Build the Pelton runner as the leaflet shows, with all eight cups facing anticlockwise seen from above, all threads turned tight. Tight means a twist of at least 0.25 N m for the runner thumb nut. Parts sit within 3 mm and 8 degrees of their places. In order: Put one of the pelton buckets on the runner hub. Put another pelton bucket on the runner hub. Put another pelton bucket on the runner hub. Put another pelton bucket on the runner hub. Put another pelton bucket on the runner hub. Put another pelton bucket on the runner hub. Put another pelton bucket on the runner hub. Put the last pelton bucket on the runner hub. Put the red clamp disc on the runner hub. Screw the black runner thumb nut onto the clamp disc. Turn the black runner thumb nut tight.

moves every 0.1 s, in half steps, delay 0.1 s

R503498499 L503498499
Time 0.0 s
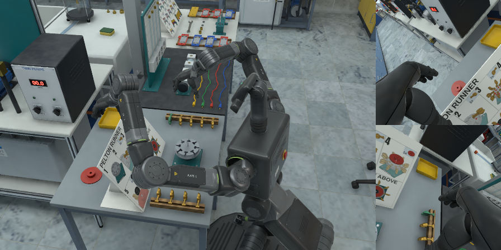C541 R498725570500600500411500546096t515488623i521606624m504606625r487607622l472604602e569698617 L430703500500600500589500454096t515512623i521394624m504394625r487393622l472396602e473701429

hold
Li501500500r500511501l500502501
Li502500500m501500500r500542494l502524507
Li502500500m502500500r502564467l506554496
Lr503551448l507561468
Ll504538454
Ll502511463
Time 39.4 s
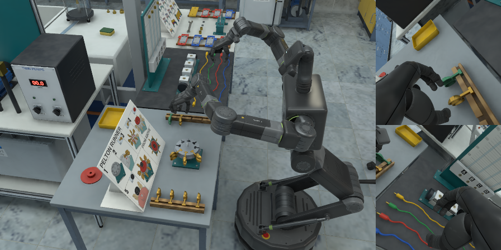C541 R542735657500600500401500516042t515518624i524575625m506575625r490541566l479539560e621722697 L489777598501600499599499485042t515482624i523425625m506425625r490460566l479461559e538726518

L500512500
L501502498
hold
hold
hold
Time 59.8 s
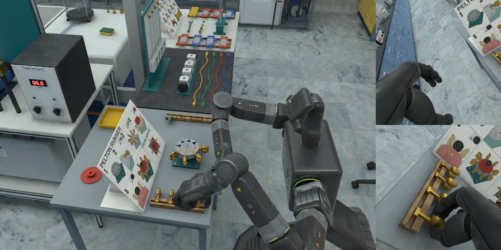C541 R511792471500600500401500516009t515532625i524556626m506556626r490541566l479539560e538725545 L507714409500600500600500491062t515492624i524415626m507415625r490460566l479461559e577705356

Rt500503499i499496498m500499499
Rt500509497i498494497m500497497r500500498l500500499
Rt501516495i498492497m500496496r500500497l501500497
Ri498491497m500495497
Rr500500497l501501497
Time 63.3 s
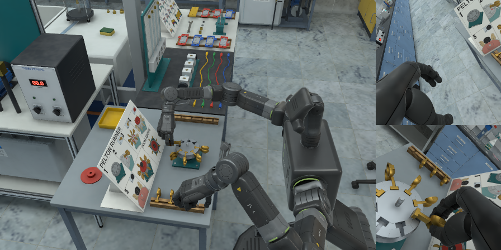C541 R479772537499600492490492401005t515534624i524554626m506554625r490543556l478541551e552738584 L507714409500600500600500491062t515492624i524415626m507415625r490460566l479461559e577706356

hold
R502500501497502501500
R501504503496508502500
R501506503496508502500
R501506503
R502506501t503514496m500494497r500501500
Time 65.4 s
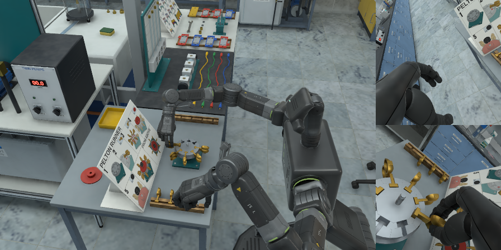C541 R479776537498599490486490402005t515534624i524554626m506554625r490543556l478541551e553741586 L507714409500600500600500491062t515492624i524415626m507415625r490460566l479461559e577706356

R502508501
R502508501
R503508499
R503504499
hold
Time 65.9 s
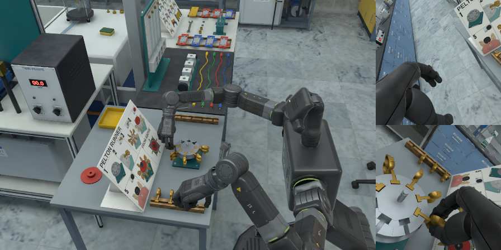C541 R479778537498599490486490402005t515534624i524554626m506554625r490543556l478541551e553742586 L507714409500600500600500491062t515492624i524415626m507415625r490460566l479461559e577706356

hold
Rt502510497i498494498m500495498
Rt501504499i499498499m500498499
R502496501t500499500i500501500m500501500
R502492501t500499500i500501500m500501500
R502470501t500498500i500502500m500502500
R504444498500502500500t500498500i500502500m500502500e498470499
R509430482500512500500t500495500i500507500m500507500r500499501l500499501e503460507
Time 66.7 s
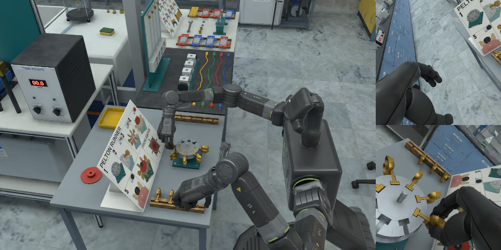C541 R479775537498599490486490402012t515530625i524557626m506556626r490543556l478541551e553739586 L507714409500600500600500491062t515492624i524415626m507415625r490460566l479461559e577706356

R513432465501526498500t500491500i500513500m500513500r500500503l501498503
R517454444502540497500t500486500i500515500m500516500r500498506l500498505
R520480432502550497500t500490500i500513500m500513500r500499503
R522494424501554498500t500496500r500497504l500500502
R524496422501556498500r500499505l500501503
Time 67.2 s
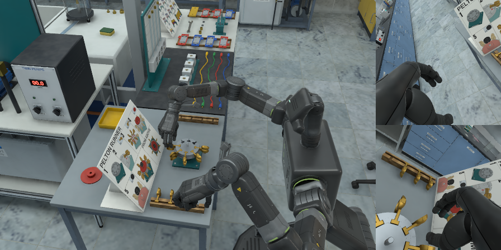C541 R482763525498600492459492409040t515518625i524572626m506573626r490541561l478539555e556733589 L507714409500600500600500491062t515492624i524415626m507415625r490460566l479461559e577706356

R525498424502556497500
R525502421500556496500r500500502l501500502e489452476
R524506422499556497500r500500501l501500501
R522510424501556498500
R522516424502556497500l500500501
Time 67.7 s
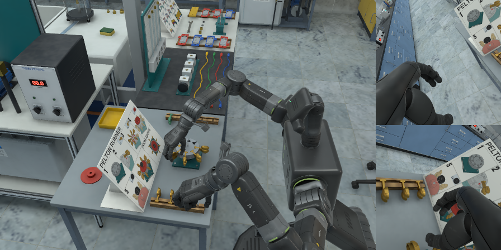C541 R489764502497600496416495445043t515518625i524576626m506576626r490540566l479540558e553720582 L507714409500600500600500491062t515492624i524415626m507415625r490460566l479461559e577706356

R521518426500556496500
R521520426501556498500l500499501e460472410
R521522426501556498500e461474397
R521528430501554498500
R519536436501550498500
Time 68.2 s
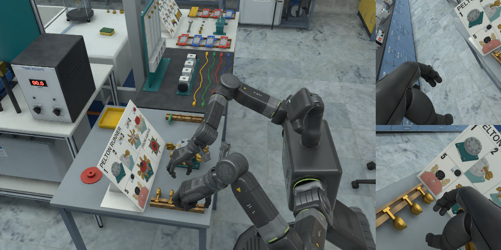C541 R494770484498600499401498489043t515518625i524576626m506576626r490540566l478539560e545715563 L507714409500600500600500491062t515492624i524415626m507415625r490460566l479461559e577706356

R515544458501534498500
R508542479501518498500
R503528495
R503510499500502500500
hold
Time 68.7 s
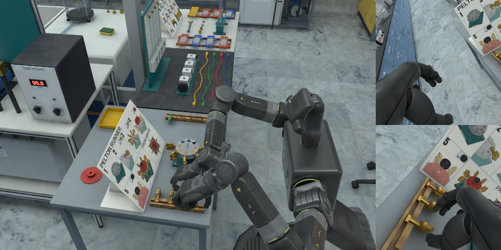C541 R496780474500600500401500516043t515518625i524576626m506576626r490540566l478539560e539718546 L507714409500600500600500491062t515492624i524415626m507415625r490460566l479461559e577705356

hold
hold
hold
R503522502t500504500i500495500m500496500
R503544502498498499500t500506500i500493500m500494500e495518497
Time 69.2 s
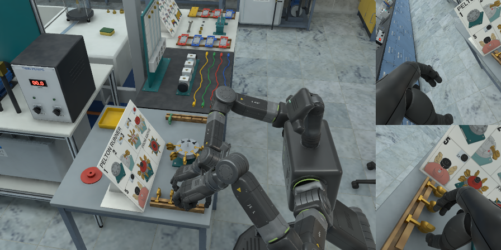C541 R497780473500600500401500516043t515518625i524576626m506576626r490540566l478539560e539718546 L507714409500600500600500491062t515492624i524415626m507415625r490460566l479461559e577705356

R504552500t500506500i500493500m500494500
R503542502t500506499i500493499m500494499
R503526502t500505499i500493499m500494499
Rt500505500i500493500m500494500
hold
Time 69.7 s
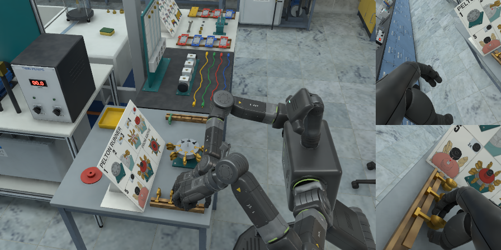C541 R497792474500600500401500515023t515527624i524564625m506566625r490540566l478539560e538724546 L507714409500600500600500491062t515492624i524415626m507415625r490460566l479461559e577706356

Rt500503500i500495500m500495500
Rt500504500i500494500m500495500
Rt500505500i500494500m500495500
Ri500494500m500495500
Rt499505500i500493500m500495500
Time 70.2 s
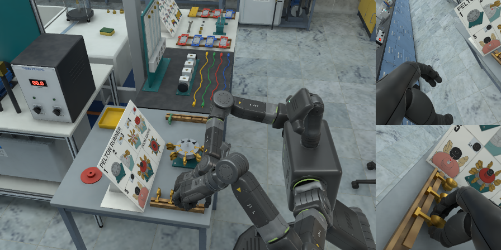C541 R497792474500600500401500515010t516532625i524556626m506558626r490540566l478539560e538724546 L507714409500600500600500491062t515492624i524415626m507415625r490460566l479461559e577706356

Rt499500500i499498499m500495500
Rm500497500
Rt500508498i498494498m500498498
Rt501515496i499491498m500497498r500500497l501500498
Rt502518494i498489497m499495497
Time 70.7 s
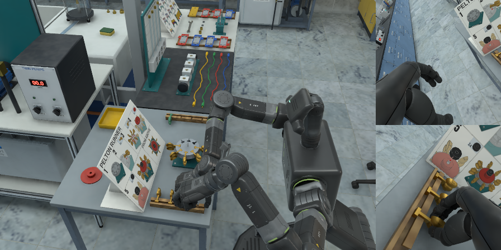C541 R497792474500600500401500515007t515533625i524555626m506555625r490540566l478539560e538724546 L507714409500600500600500491062t515492624i524415626m507415625r490460566l479461559e577706356

Rm499494497r500500497l501501497
Rt501515495m499493496r500500497l501500497
Rt501514495r500500497l501500497
R502494501r500500497l500500498
R502472501r500500497l500500498
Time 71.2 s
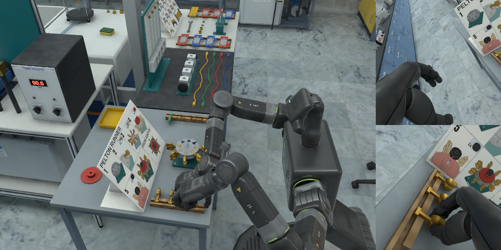C541 R497792474500600500401500515005t515535624i524555627m506555625r490540561l479539555e538724546 L507714409500600500600500491062t515492624i524415626m507415625r490460566l479461559e577706356

R501444506500498500500
R501422524499492502500m500494497r500501497l500501498
R499412547499484502500e525452561
R494414572500476504500
R489420591500470504500t502515495r499501499l500501499
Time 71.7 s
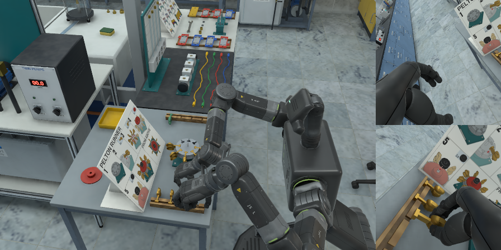C541 R497777478499600500400500509005t515535624i524554627m506555625r491541557l479540552e541716553 L507714409500600500600500491062t515492624i524415626m507415625r490460566l479461559e577705356

R489434602498466503500
R489446609497464505500
R488462616497464505500r500502499l500501499e566518609
R488478623500464504500e570526599
R488488623498464506500e572534589
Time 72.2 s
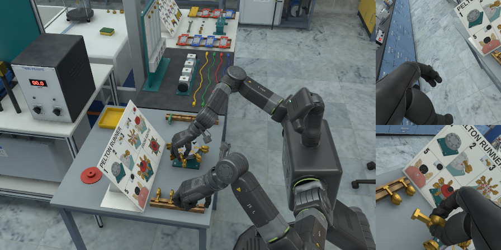C541 R493761506495600497403495478005t515535624i524554627m506555625r490542556l478541551e556715584 L507714409500600500600500491062t515492624i524415626m507415625r490460566l479461559e577705356

R486494626497464505500e571538579
R488498623498466503500
R488504623500466504500
R489520607498470506500
R491542584500476504500
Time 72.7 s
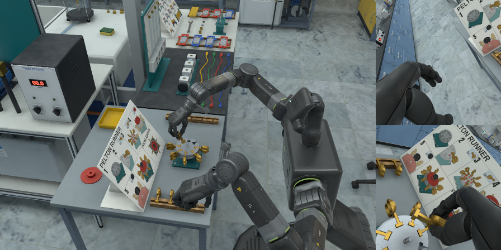C541 R488760539493600493415490449005t515535624i524554627m506555625r490543556l478542551e573725603 L507714409500600500600500491062t515492624i524415626m507415625r490460566l479461559e577706356

R496550547501486503500
R501544517t503515495
R502528504502498501500
R502512501
hold
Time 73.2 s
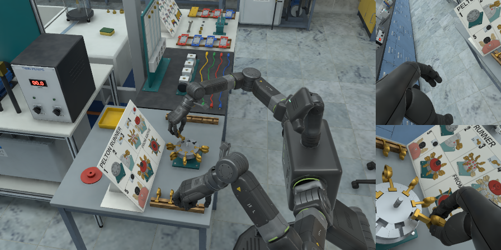C541 R487772551491599492422488439005t515535624i524554627m506555625r490543556l478542551e577733607 L507714409500600500600500491062t515492624i524415626m507415625r490460566l479461559e577706356

hold
hold
R501500498499502497500e497494498
R501504498497508493500e495494497
R501504498496510495500
R503502499
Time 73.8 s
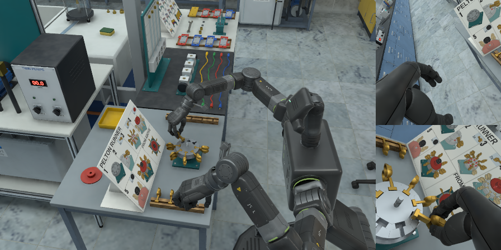C541 R487773550494599491419490442005t515535624i524554627m506555625r490543556l478542551e577733606 L507714409500600500600500491062t515492624i524415626m507415625r490460566l479461559e577706356

R503502499
R502504501
R502506501
R502504501
R503502499
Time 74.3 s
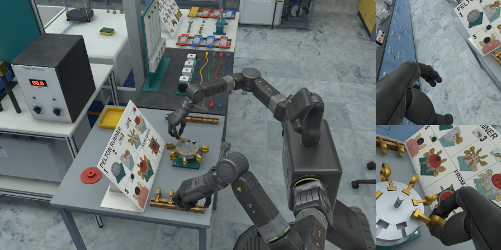C541 R487775551494599491418490443005t515535624i524554627m506555625r490543556l478542551e577733607 L507714409500600500600500491062t515492624i524415626m507415625r490460566l479461559e577706356

hold
hold
hold
R501500498t504514495i497489495
R501504498500498500500
R502508501
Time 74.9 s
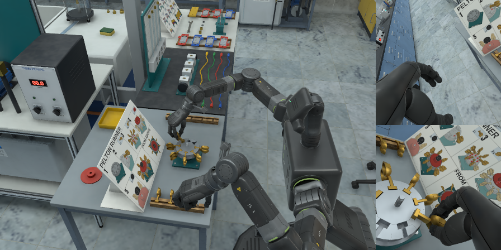C541 R487776550494599491419490443005t515534624i524554626m506555625r490543556l478542551e577734607 L507714409500600500600500491062t515492624i524415626m507415625r490460566l479461559e577706356

R502508501
R502508501
R503508499
R503504499
hold
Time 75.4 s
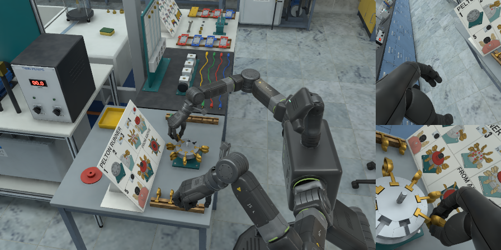C541 R487778550494599490419490442005t515534624i524554626m506555625r490543556l478542551e577735607 L507714409500600500600500491062t515492624i524415626m507415625r490460566l479461559e577706356

hold
Rt502511497i499492497m500496498
Rt501504499i500497499m500499499
Rt500499500i500501500m500501500
R503490499t500499500i499501500m500501500
R503468499t500498500i499502500m500502500
R500444496500502500500t500498500i499502500m500502500e498472496
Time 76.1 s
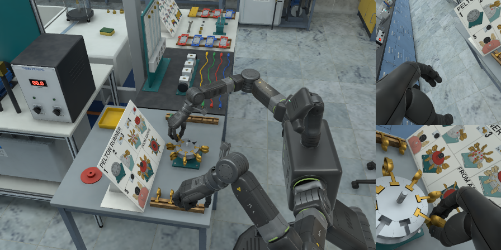C541 R487777550494599490419490442009t515532624i524556626m506556625r490543556l478542551e577734607 L507714409500600500600500491062t515492624i524415626m507415625r490460566l479461559e577706356

R498430473501508498500t500495500i500508500m500507500r500499501l500499501e484464488
R498434444502516497500t500490500i500513499m500512500r500499502e475458479
R496458410502526497500t500486500i500514499m500516500r500498506l501498505
R495478385502534497500t500490500i500512499r500499504l501499503
R495494374503536495500t500496500l501499506
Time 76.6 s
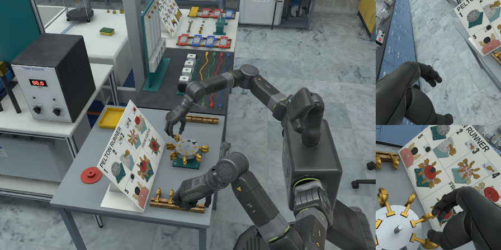C541 R486763539495600492413492452031t515522625i524568626m506568625r490542558l478541553e571725602 L507714409500600500600500491062t515492624i524415626m507415625r490460566l479461559e577705356

R495498371503538495500r500498503
R495504371504538498500m500501500r500498503l500499504e422460403
R493512374504538498500r500499503l500500502e426464389
R494520375502540497500r500500502e431474375
R495530378502540497500e435486364
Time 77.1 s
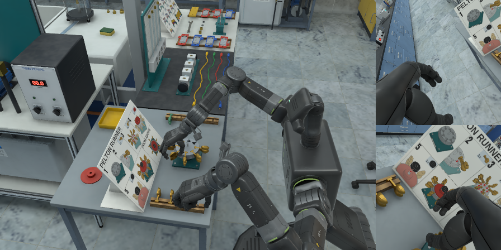C541 R484765505497600497401496484042t515518624i524575625m506575625r490539564l478539559e552715578 L507714409500600500600500491062t515492624i524415626m507415625r490460566l479461559e577706356

R496542388502536497500r500501501
R496548402502530497500r500501501
R499552435501520498500
R501544469500512500500
R501526491
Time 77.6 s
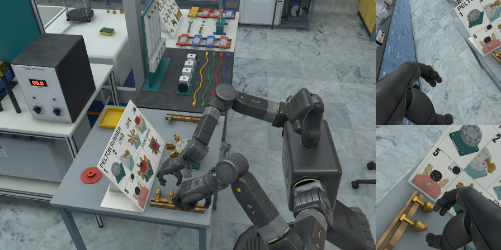C541 R483776477500600500401500514042t515518624i524575625m506575625r490540566l478539560e540717547 L507714408500600500600500491062t515492624i524415626m507415625r490460566l479461559e577705356

R501510498
R502502501
hold
hold
hold
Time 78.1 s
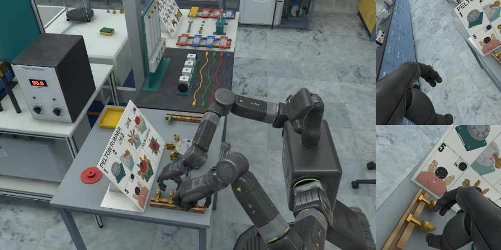C541 R483780476500600500401500516042t515518624i524575625m506575625r490540566l478539560e539720545 L507714409500600500600500491062t515492624i524415626m507415625r490460566l479461559e577705356

hold
hold
hold
R502496504
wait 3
R503520502t500505500i500496500m500495500
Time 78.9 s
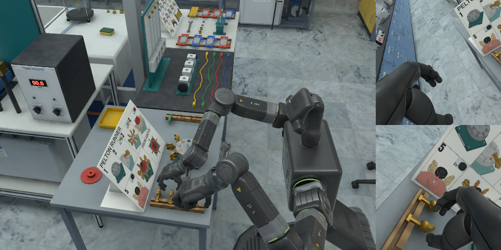C541 R483780476500600500401500516042t515518624i524575625m506575625r490540566l478539560e539720545 L507714409500600500600500491062t515492624i524415626m507415625r490460566l479461559e577705356

R503544502500498500500e497516498
R502552504t500505500i500496500m500495500
R501544503t500505500i500496500m500495500
R502526501t500504500i500496500m500495500
Rt500505500i500496500m500495500
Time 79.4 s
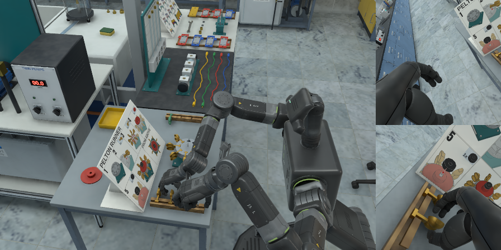C541 R483790476500600500401500515031t515524625i524570625m506569625r490540566l478539560e538724544 L507714409500600500600500491062t515492624i524415626m507415625r490460566l479461559e577705356

Rt500505500i500496500m500495500
R503498502t500505500i500496500m500495500
Rt500505500i500496500m500495500
Rt500505500i500496500m500495500
Rt500505500i500496500m500495500
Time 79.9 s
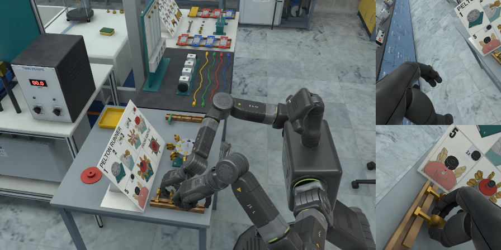C541 R483792476500600500401500515015t515532625i524563625m506561625r490540566l478539560e538725544 L507714409500600500600500491062t515492624i524415626m507415625r490460566l479461559e577705356

Rt500505500i500495500m500495500
Rt500501500i500495500m500495500
Ri500495500m500500499
Rt500500499i500495500m500501499
Rt500506499i500499500m500497499
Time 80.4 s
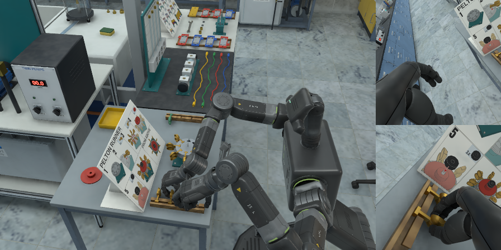C541 R483792476500600500401500515009t515534625i524557626m506557625r490540566l478539560e538725544 L507714409500600500600500491062t515492624i524415626m507415625r490460566l479461559e577705356

Rt501512497i499498499m500494499r500500499l500500499
Rt501516495i498495497m499492497r500500497l501500497
Rt501516494i498493497m499491496
Rr500500497
R502492501t501515495m499491496r500500497l501500498
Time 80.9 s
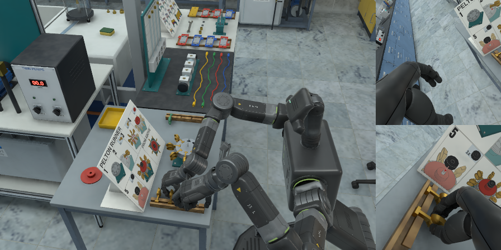C541 R483792476500600500401500515005t515537624i523557625m506556626r490540563l479539557e538725544 L507714409500600500600500491062t515492624i524415626m507415625r490460566l479461559e577705356

R502468501l500500498
R503442507r500500497l500500498
R509420527m500491496r500500497l500500498
R514412549499498502500e520448546
R520410572i499492497r500501498l500501498
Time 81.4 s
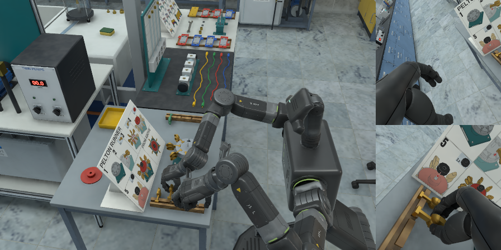C541 R483781478500600500401500515005t515536624i523557625m506556626r490540559l479540554e539720547 L507714409500600500600500491062t515492624i524415626m507415625r490460566l479461559e577705356

R526418590500498504500
R529432604
R530448612500498504500r499501499l500501499e554480601
R532466620e564490608
R533482623499498502500e570506606
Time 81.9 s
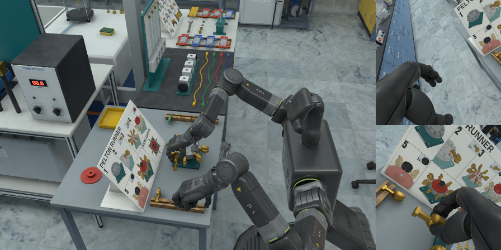C541 R490761506495600499401495513005t515536624i524557625m507556626r490541557l478541552e554710578 L507714409500600500600500491062t515492624i524415626m507415625r490460566l479461559e577706356

R533492626498498503500m499490495r500501499l500501499e577516602
R534498624
R533496626501500503500
R532500620500498504500
R529520607e585540564
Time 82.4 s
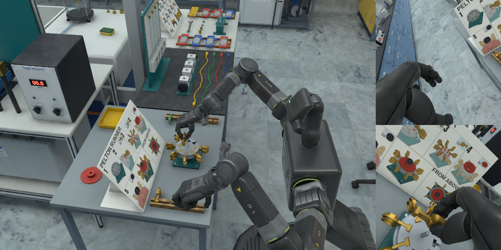C541 R498760539492600498401492512005t515536624i524557625m506556626r490542556l478542551e577717603 L507714409500600500600500491062t515492624i524415626m507415625r490460566l479461559e577706356

R524540584501500503500e568538546
R515548550e540530526
R507546519e516522512
R502532504e504514505
R500512500e498502499
